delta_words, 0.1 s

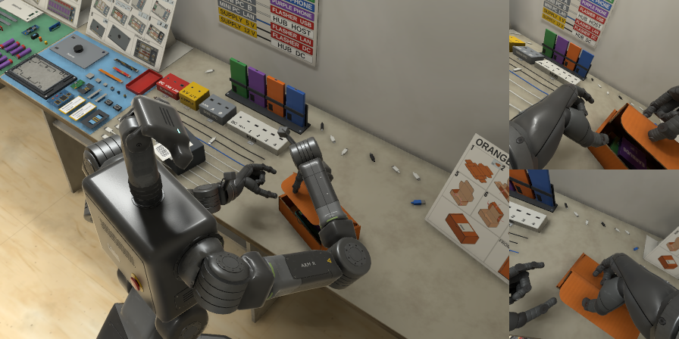R 96 1367 1207, -33 95 0, 74 26 62, 33, tips 15 14 124, 15 79 125, 6 44 74, -10 40 66, -21 39 59. L 6 1409 1258, 90 43 4, 0 9 -100, 49, tips 15 -3 125, 15 -90 125, 7 -44 73, -10 -41 64, -22 -40 57. Base. Camera 2299, -2 73 68, 100 3 0

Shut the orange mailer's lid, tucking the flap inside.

R left 2 down 3 away 2 tipright 1 close 1t501501500i500500500m500500500r500501500l500500500 L up 5 away 20 tipaway 3 cw 6 tipleft 7 open 3t500502500i500498500m500500501r500501501l501500501 B500500500
